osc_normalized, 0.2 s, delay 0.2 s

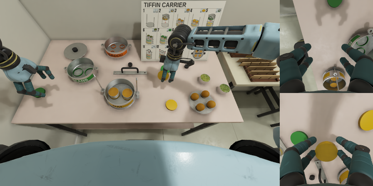R 476 -141 74, -1 -1 -100, -97 23 1, 43, tips 19 -29 131, 19 29 131, -19 34 132, -19 -34 132. L 364 400 161, 0 0 -100, 100 -9 0, 67, tips 18 42 131, 19 -42 131, -19 -42 131, -19 42 131. Base. Head 0 63. Camera 116 1 575, 45 0 -89, 0 -100 0

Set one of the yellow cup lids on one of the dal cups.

[0.114, 0.236, 0.030, 0.003, 0.005, 0.028, 0.23, 0.000, 0.000, 0.000, 0.000, 0.000, 0.000, 0.000, -0.012, -0.006, 0.000, 0.014, -0.004, 0.000, 0.000, 0.000, 0.000, 0.000, 0.000, -0.21, 0.000, 0.000, 0.000, 0.000, 0.000, 0.000, 0.000, 0.000, 0.000, 0.000, 0.000, 0.000, 0.000, 0.000, 0.000, 0.000, 0.000]
